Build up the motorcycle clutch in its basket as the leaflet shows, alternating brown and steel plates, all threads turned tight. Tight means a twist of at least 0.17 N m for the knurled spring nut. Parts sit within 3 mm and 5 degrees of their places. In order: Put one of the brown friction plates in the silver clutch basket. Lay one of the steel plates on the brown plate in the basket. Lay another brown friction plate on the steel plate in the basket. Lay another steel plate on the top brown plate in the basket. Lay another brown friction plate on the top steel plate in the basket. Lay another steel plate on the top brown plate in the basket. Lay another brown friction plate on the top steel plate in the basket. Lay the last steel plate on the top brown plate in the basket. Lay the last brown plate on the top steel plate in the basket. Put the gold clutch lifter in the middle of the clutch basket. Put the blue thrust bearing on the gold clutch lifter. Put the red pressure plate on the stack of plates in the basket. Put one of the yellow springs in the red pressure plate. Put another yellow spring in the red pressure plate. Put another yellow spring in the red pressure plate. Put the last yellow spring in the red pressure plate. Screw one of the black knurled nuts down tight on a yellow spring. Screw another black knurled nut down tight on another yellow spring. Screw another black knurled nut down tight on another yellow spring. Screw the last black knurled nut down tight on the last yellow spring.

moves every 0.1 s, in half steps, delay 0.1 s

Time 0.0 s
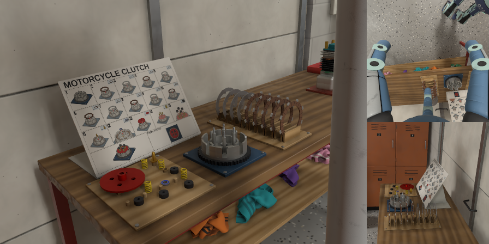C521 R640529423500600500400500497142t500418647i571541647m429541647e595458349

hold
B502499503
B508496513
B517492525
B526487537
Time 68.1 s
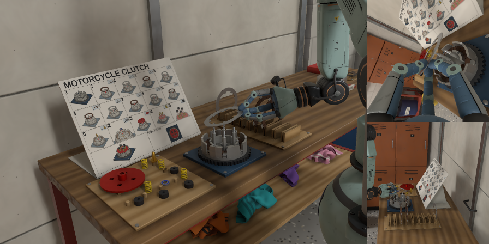C521 R540586486403523509523597498000t500492647i506504646m495504646e596485475

R492546497497502497500
R494558501
R498558501
R502548499
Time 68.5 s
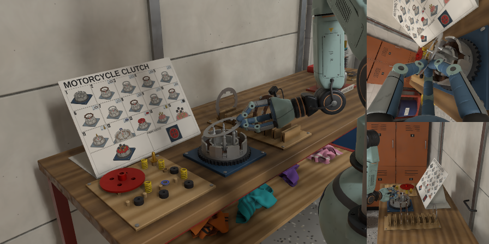C521 R539597485403524509524597497000t500492647i506504646m495504646e594492480

R502532499
R502516499
hold
R500500500
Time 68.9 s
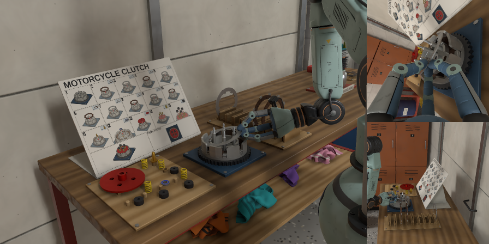C521 R539602485403524509524597497000t500492647i506504646m495504646e595500485

hold
Rt500512494i487492491m514491491
R502498499t500504498i495497497m505497497
R504498498t500499500i501500500m499500500
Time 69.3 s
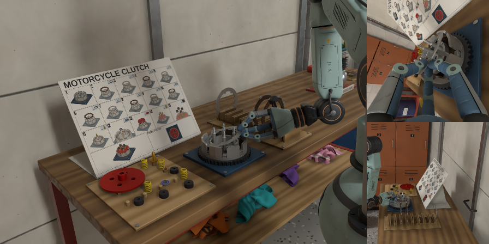C521 R540603485403524509524597497000t500491647i506504646m495504646e594500485

R504498500t500497500i503501500m497501500
R506498499499500498500t500495500i504502500m496502500
R511498500499500492500t500488499i510505500m489506500
R514496498498500486500t500490499i510505500m489505500
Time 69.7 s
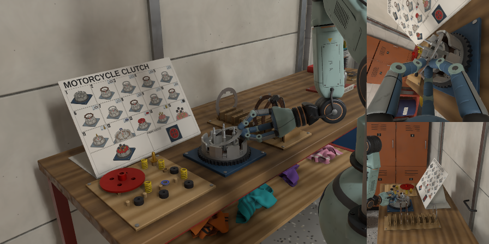C521 R541602485404526509525597496007t500487647i509506646m492506647e595499485

R519496498497500477500t500494500
R519498498496500471500t500499500
R514496498497498467500
R510494498497498468500
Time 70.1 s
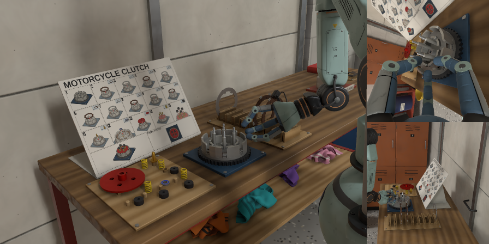C521 R545602485410543508542590494026t500479647i518511646m482511647e596490479

R506494499500500480500
hold
hold
hold
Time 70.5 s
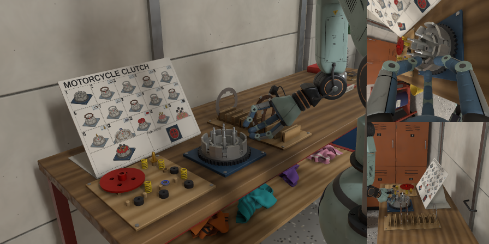C521 R546601485416553508553585494026t500479647i518511646m482511647e594481472

R503474501503496501500
R505448507509488501500
R503440518524472500500
R500444530539458500500
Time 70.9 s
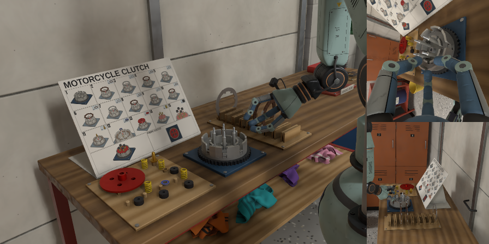C521 R547594486415553505553585502026t500479647i518511646m482511647e594477467

R501450537546450500500
R503452538546448500500
R508458538546448500500
R512462538545446498500
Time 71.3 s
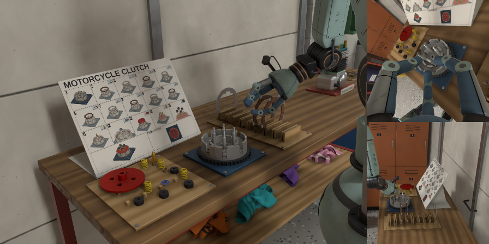C521 R547583493416554491543576549026t500479647i519511646m482511647e595471461

R518468536544446496500
R523472538544448496500
R528478540543448494500
R532482543543446493500
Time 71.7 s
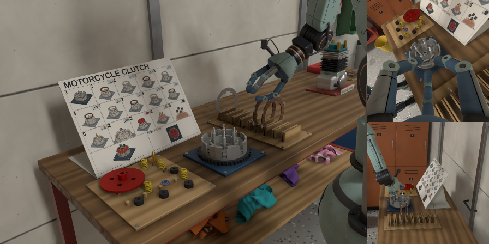C521 R552576501425562477517552584026t500479647i519511646m482511647e595470460

R537486545540446492500
R540490548539446490500
R546494552538446488500
R552494556539446485500
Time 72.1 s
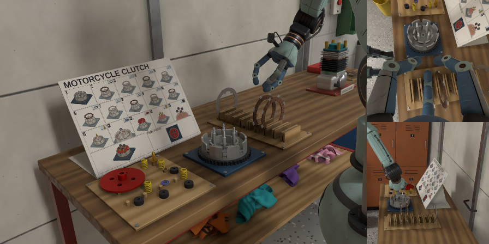C521 R560574510438573470485526595026t500479647i519511646m482511647e595472462

R558494560538444482500
R558498560535446480500
R548520551530456483500
R536542539522468486500
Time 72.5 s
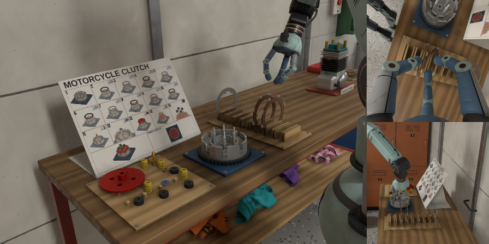C521 R574574524463589473445502583026t500479647i519511646m482511647e595474465

R520552522512482493500
R507550506
R500532500
hold
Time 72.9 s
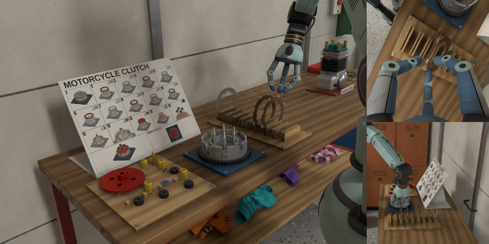C521 R578584528470592476435499576026t500479647i519511646m482511647e594479470

hold
hold
R495512498t500505500i496497500m504497500
R489524496
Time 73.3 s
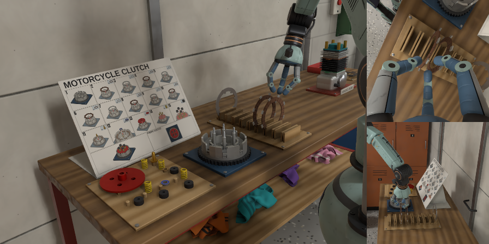C521 R578585528470592476436499577026t500479647i518511646m482511647e594479470

R491526493t500505500m504497500
R492522492t500505500i496498500m505497500
R496512495501502497500t500505500i496498500m505498500
R499504498t500505500i496498500m505498500
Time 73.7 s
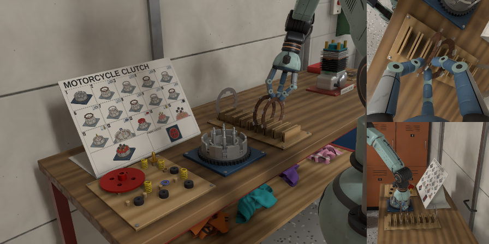C521 R576590527471592476436500577014t500486647i514508647m487507647e593481471

R500500500500500500500t500505500i495498500m505497500
Rt500505500i495498500m505497500
Rt500500499i495497500m505496500
Rt500502499i499498499m502498498
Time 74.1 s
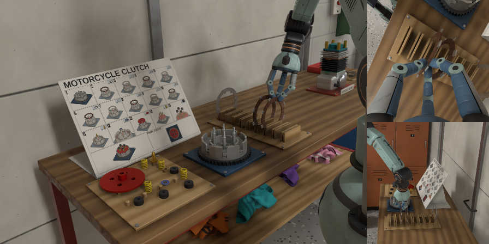C521 R576590527471593476436500577005t500490647i509506647m491506648e593481471

Rt500508496i493495495m508494494
Rt500514493i488492491m514491490
Rt500517491i483489488m517488488
Ri484489488m517488487
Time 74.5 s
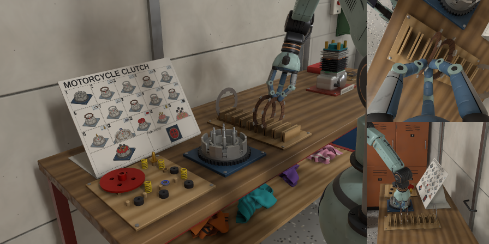C521 R576590527471593476436500577001t500491646i507505646m494505646e593481471

hold
hold
R500472500m516489488
R497442497
R482422484
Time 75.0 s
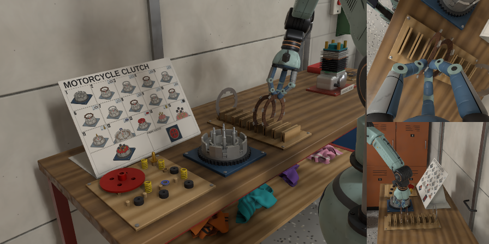C521 R576586527471593476436500577000t500491646i506505645m495505646e593480470

R463420466496502502500
R448438444483516507500
R440462426469530513500
R442478421458542518500
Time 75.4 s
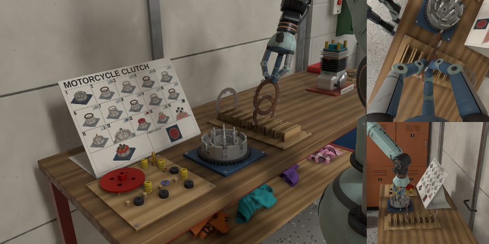C521 R567571517466590472443504582000t500491646i506505645m495505646e591471461

R447488423450548521500
R452492429449550522500
R455492437448550520500
R456494443447550518500
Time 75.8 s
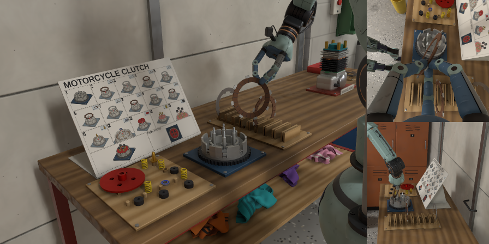C521 R555568501442571460471529591000t500491646i506505645m495505646e591469458

R459498450446550517500
R465504459445550515500
R469512463445550513500
R472520471446550512500
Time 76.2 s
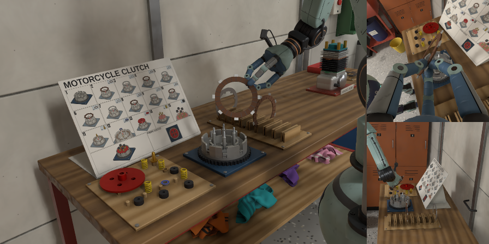C521 R546567491422549461496558581000t500491646i506505645m495505646e593470459

R477528477448550511500
R484538483447550510500
R488544488447548510500
R494554492447548510500
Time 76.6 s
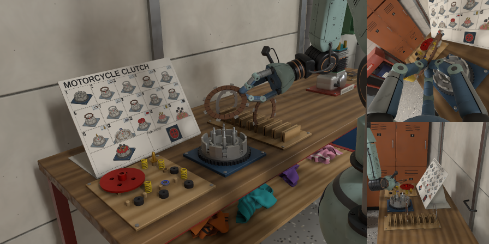C521 R541573487407530479516586549000t500491646i506505645m495505646e594474465

R499560494449548507500
R503554497457540506500
R503540497469530505500
R501522497483516501500
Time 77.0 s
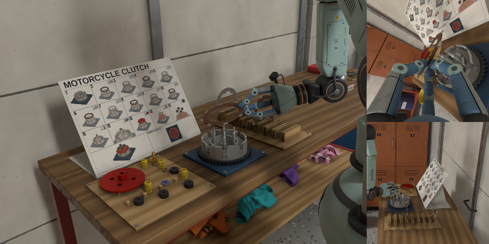C521 R540584486402520503520598507000t500491646i506505645m495505646e596485475

hold
hold
hold
R499522498500502500500
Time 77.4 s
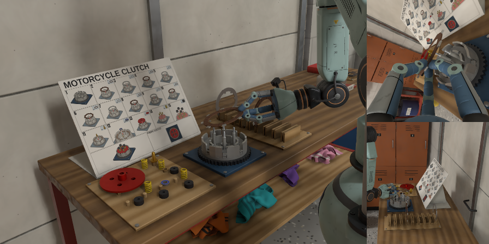C521 R540587486402520508520598498000t500491646i506505645m495505646e596487477

R497546499500504500500
R498556501
R500556500
R500546500
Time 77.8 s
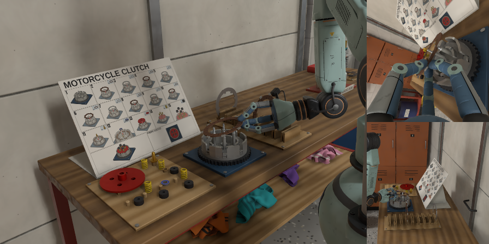C521 R540595485403520510520598498000t500491646i506505645m495505646e596495482

R502532499
R502516499
hold
R500500500
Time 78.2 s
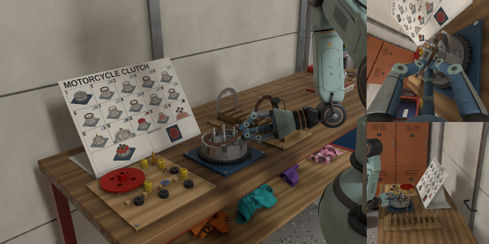C521 R540603485403520510520598498000t500491646i506505645m495505646e596503487

hold
Rt500512494i488492492m512491491
R503500501t500504498i496497497m504497497
R504498500t500499500i501501500m499501500
R504498500t500497500i503502500m497502500
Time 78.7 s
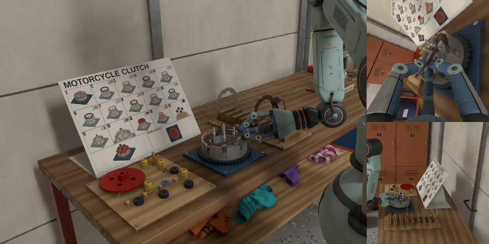C521 R540603485403520510520598498001t500491647i506505645m495505646e596503487

R506498499499500498500t500495500i504502500m496502500
R508496499499500492500t500489499i509504500m490504500
R512494497498500486500i509504501m489504501
R516496497497500477500t500494500i507503501m492503501
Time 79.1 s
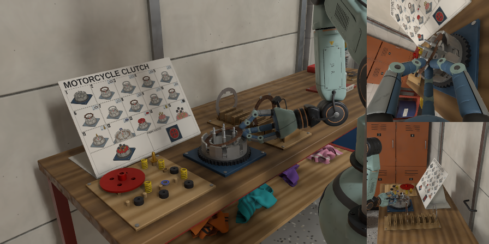C521 R542602485403523510523597497011t500485647i511508645m490508646e597501486

R518500497496500471500
R512508497497500467500
R506514499497500467500m499500500
R501516502498500475500
